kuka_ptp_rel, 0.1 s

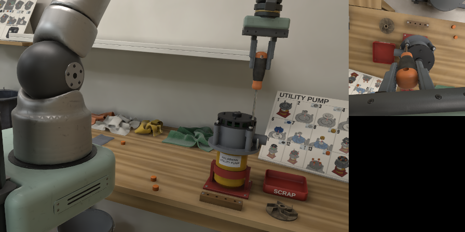R joints -9 31 -57 90 26 74 105, 484 -271 397, -1 0 -100, -39 92 0, 31. Torso joints 582. Base. Camera -325 -480 448, 84 48 -25, 51 -86 7

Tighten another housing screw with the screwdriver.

PTP_REL {A1 1.76, A2 -0.98, A3 3.08, A4 -0.09, A5 -1.88, A6 -0.64, A7 -11.37}
GRIP(21.6)
